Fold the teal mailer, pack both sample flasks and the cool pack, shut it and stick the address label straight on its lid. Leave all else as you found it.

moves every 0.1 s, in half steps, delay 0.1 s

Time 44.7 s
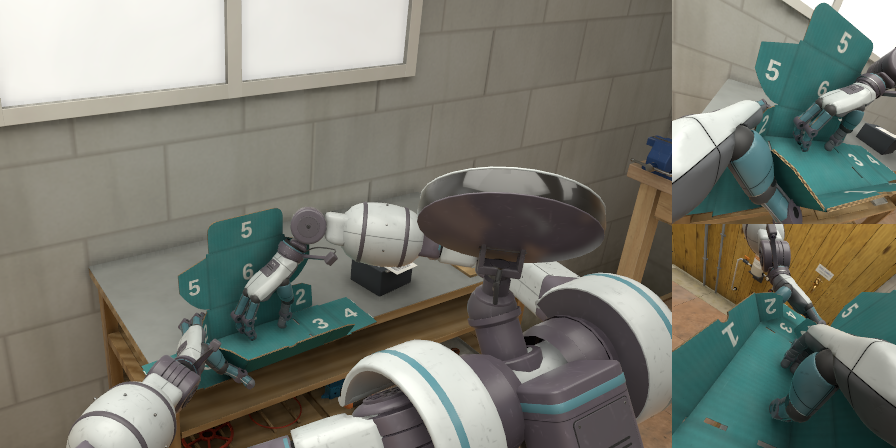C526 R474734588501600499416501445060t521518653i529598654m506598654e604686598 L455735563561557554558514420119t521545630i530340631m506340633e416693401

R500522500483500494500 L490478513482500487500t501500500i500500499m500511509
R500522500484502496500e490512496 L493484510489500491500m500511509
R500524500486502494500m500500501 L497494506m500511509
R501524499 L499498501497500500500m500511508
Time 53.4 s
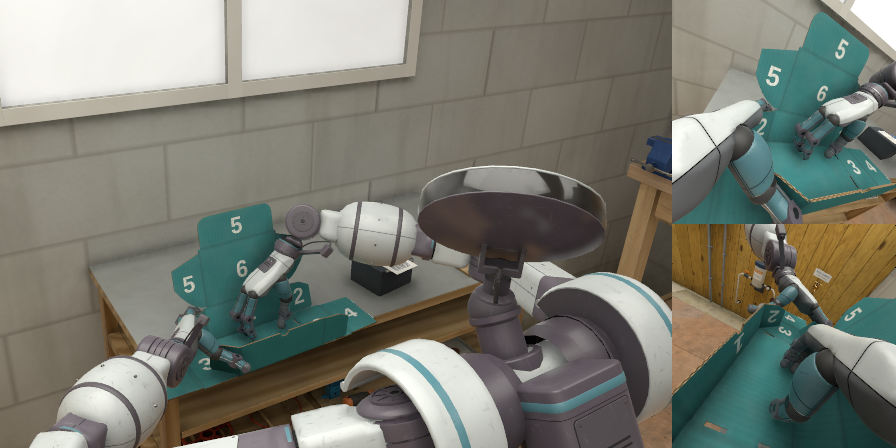C526 R474733587505599488417497445060t521518653i530598655m506598655e600687597 L453731565566557548558501419119t521545629i530339629m506343634e414683406

L503506497499504499500
Rm499500501 L506506489500510497500i500501501
L504508487503510497500e497480497
L503512494506504497500i499502501e499490499
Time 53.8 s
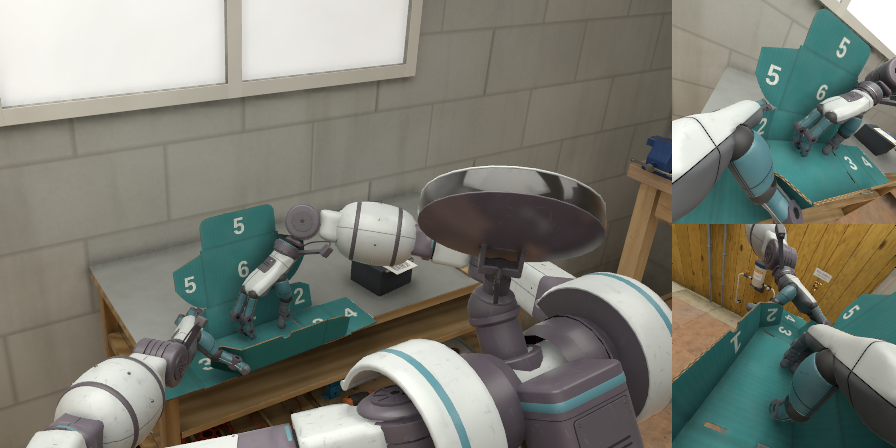C526 R474733587505599488417498445060t521518653i530598655m506598654e600687597 L454731563568557546555501417119t522545629i531339630m506340631e413682405

L504512501509500497500t500501500
L506514503510498499500t500500499
L506512503507498499500t499500500
hold
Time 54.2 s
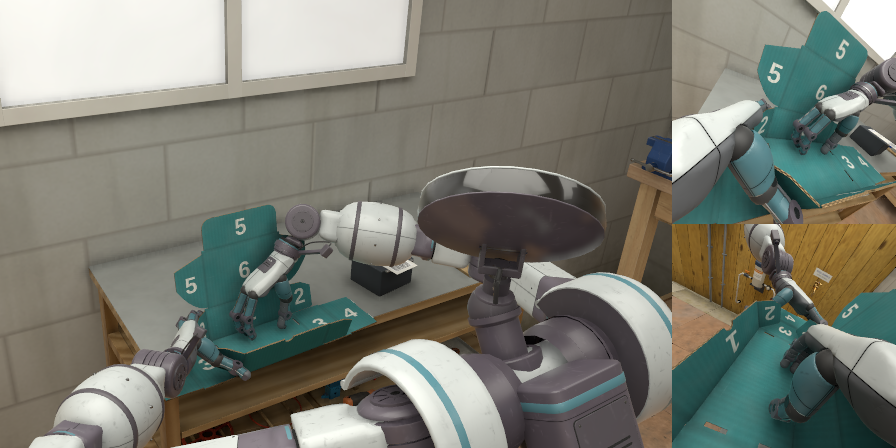C526 R474733587505599488417498445060t522518653i530598655m506598654e600687597 L455733562569553550555506417119t522545630i530339629m506340631e413681404

Li500503502
Rt502502501
Li500503503
Li500502502m500502502
L500504506i500501501m500505505
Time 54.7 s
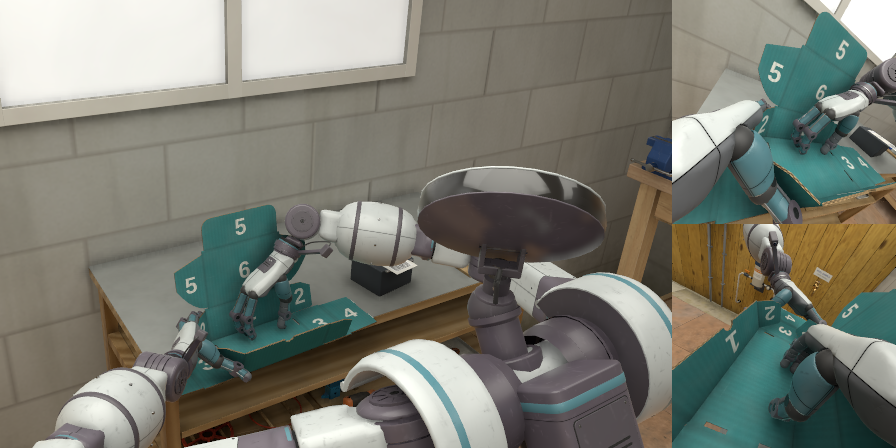C526 R474733587505599488417498445059t522518654i530598655m506598654e600687597 L455733562569553550556506417119t521545630i530339630m506340631e414683404

L501504507m500508508
Rt501501500 L500502508m500510509
L500502508m500511509
Lm500512509
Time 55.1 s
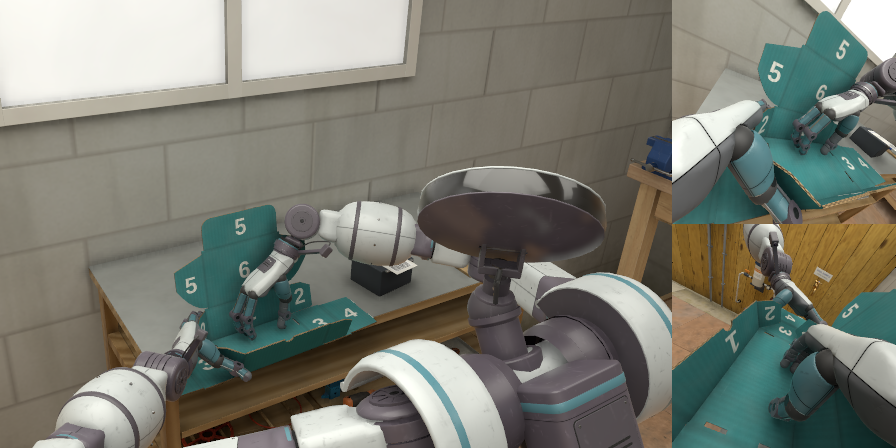C526 R474733587506599488417498445059t522518654i530598655m506598654e600687597 L455733563569553550556506417119t521545630i529340630m506349640e414683404

Rm500500502 Lt500499500m500512508
Lt500496503i500503502m500500499
Rt501501499 L500502503t500495504i500504503
Rt500502499 L499502504497500500500t501493505i500505504m500500498
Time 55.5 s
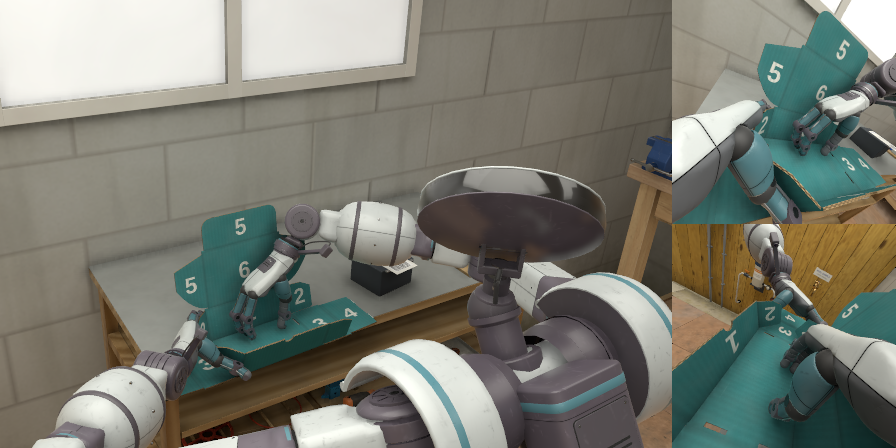C526 R474733587505599488417498445060t522518654i530598655m506598655e600687597 L455733564569553550556506417119t521544630i529341631m506355645e414683405

L494500506496500501500t501496503
Rt500502500 L491502506496500501500t501496502m500504502
L491502506496498501500i501503503
Rm500501501
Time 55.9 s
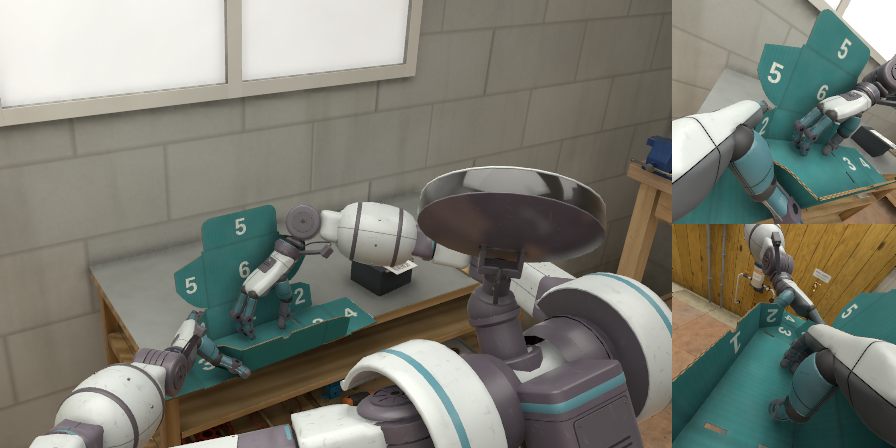C526 R474733587505599488416497445060t522518653i530598655m506598655e601687597 L454733564569554549556505417119t521540633i529344634m506356645e413682405

Lt501498502m500501501
Rt499502500 Li500501500
Lt501498502m500501501
Lt501497502i500502501m500502501
L497504503500504500500
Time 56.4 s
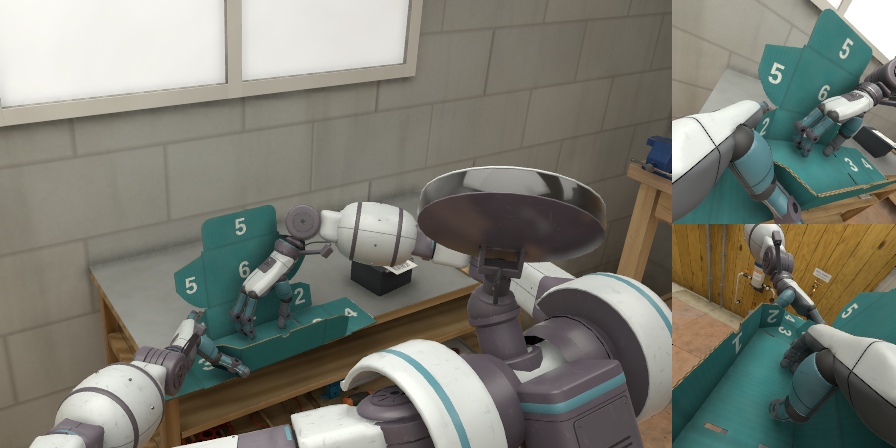C526 R474733587505599488416497445060t522518653i530598655m506598654e600687597 L454733564568554549556505417119t521539635i530346635m506357646e413682405

Rt499502501 L494504503499508501500
L489504503500512503500m500502501
L489506503500516503500i500501501m500501501
L487508501501518504500i500501501
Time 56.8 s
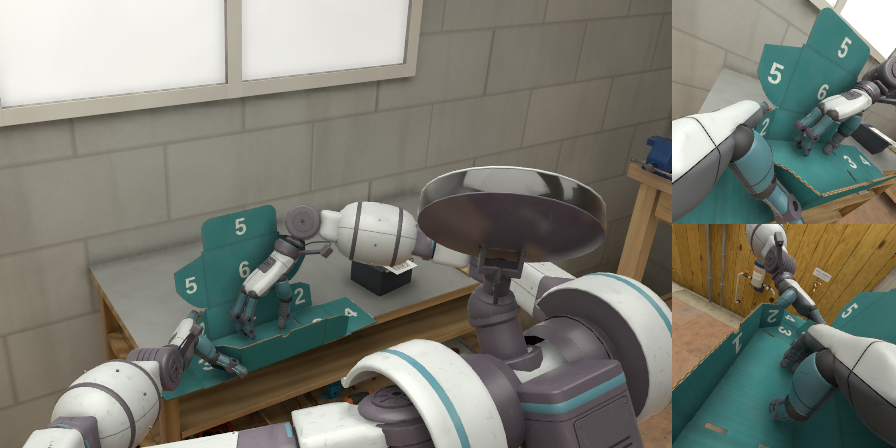C526 R474733587505599488416498445059t522518653i530598655m506599654e600687597 L453733564570555546552505415119t521537636i530347636m506359647e413680407

L489508500501522504500t500499501
L489506500503522506500t500498501i500502501
Rt499501500 L489506500501522504500m500501500
L487506501501522504500
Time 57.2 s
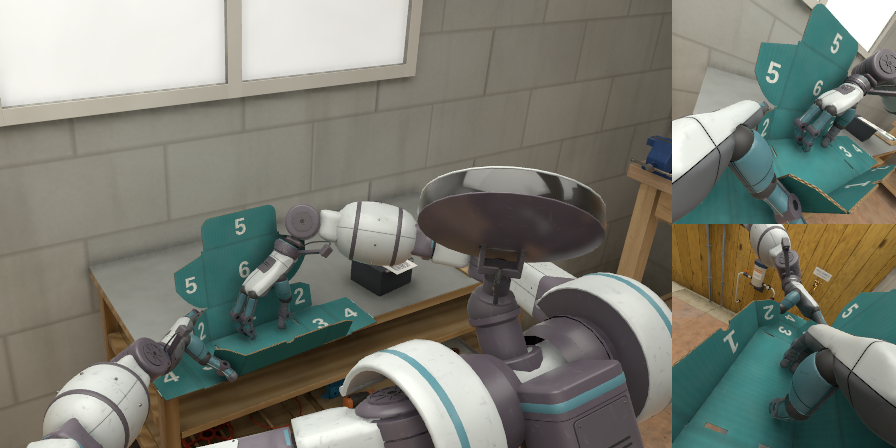C526 R474733587506599488416498445059t522518654i530598655m506598654e600687597 L451734563574557537540508409119t521536637i529347636m506359648e414688407

L490506501501518504500t500499501i501501502
hold
Rt498501499
Li501503501
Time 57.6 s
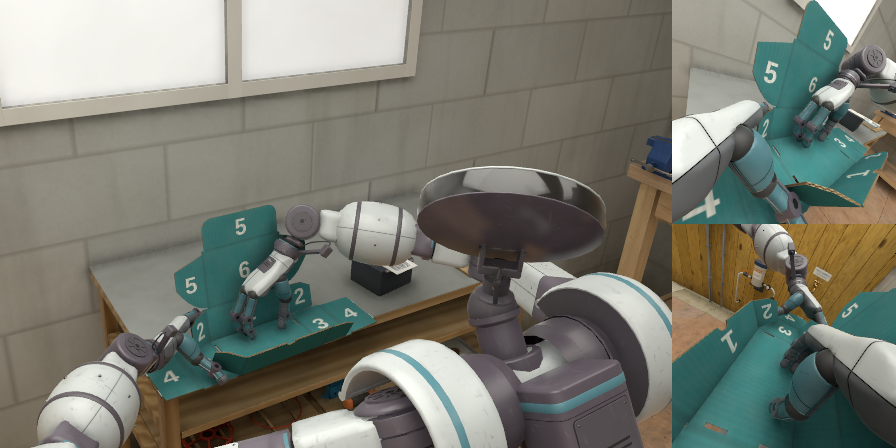C526 R474733587506599488416498445059t522518654i530598655m506598654e600687597 L449735562576558529529510405119t522534638i529347637m506360648e415692409

hold
Rt498501500
hold
hold
L497504503501508501500
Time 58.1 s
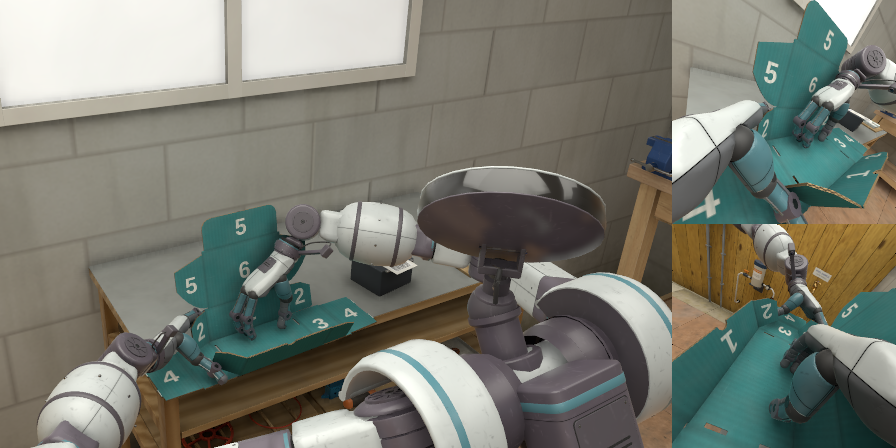C526 R474733587505599488416498445060t522518653i530598655m506598654e601687597 L449735562576558529529510405119t522534638i529348637m506360648e415692409

L493506501503512503500
L492508500503516503500
L493506501501514501500
L496504501501510501500
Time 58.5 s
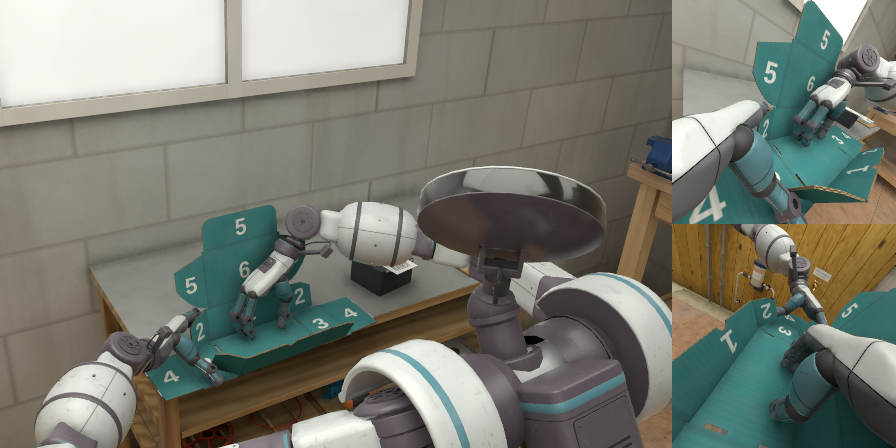C526 R474733587505599488416498446060t522518653i530598655m506598654e601687597 L448735562577558525523511403119t522534638i529348637m506360648e416695411

Lt500499501i501502502m500501501
Lt500498501
L501504501500502500500t500498502i501503503m500501501
Lt500498501m500501500
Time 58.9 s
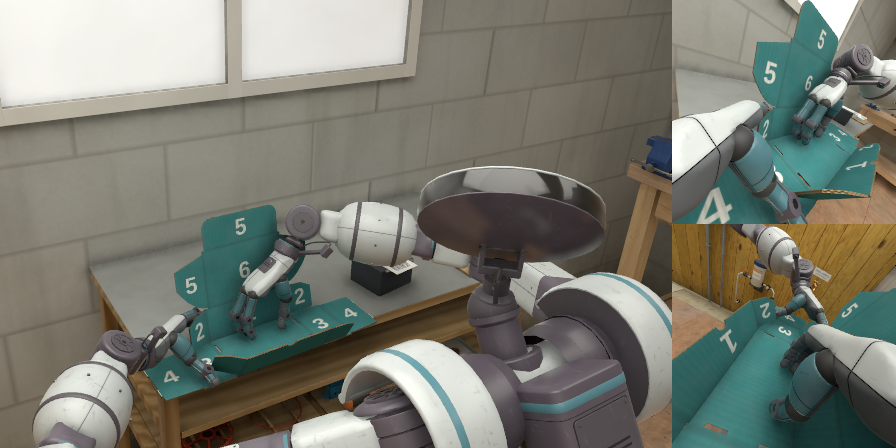C526 R474733587505599488416498446060t522518653i530598655m506598654e601687597 L447735561578558523519512403119t522533638i528348637m506361648e416696412

Rm501500502 Lt500498501i501504502m500501500
Lt500498502i501505503m500502501
R503524503500500497500
R504526501506500503500t497501501 Lt500498502
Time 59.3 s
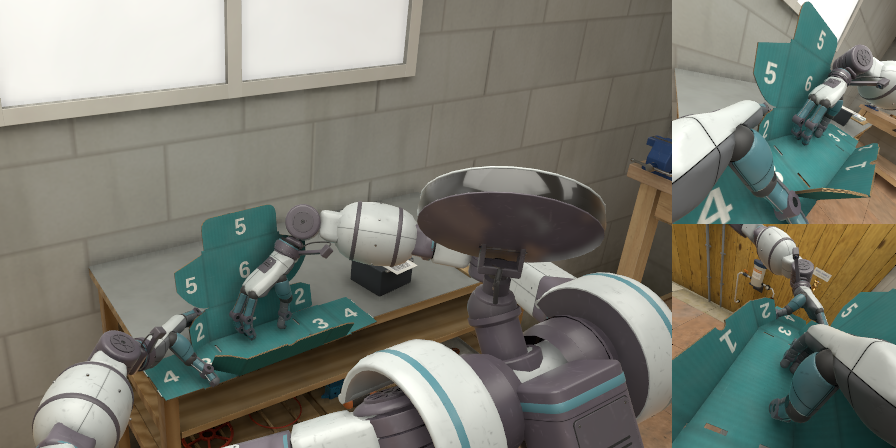C526 R474733587505599488416498446060t522518653i530598655m506598654e601687597 L447735561578558523519512403119t522531640i528349638m506362649e416696412

R506526500511500506500m500501502 Lt499497502i501505503m500502501
R507526499513500507500 Lt500494503i501507504m500504502
R504526499513500507500t497500500m499500501 Lt500492504i501508505m500506502
R504526501513500510500 Lt500491504i501508505m500506503
